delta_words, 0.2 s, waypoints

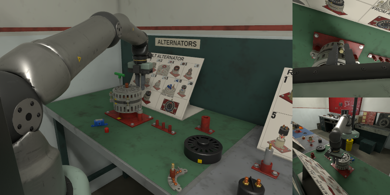R -30 277 965, 0 100 0, 90 0 -43, 15. Base. Camera 404, 0 32 95, 100 1 0

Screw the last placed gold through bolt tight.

R right 0 ccw 3 close 7 B500500500
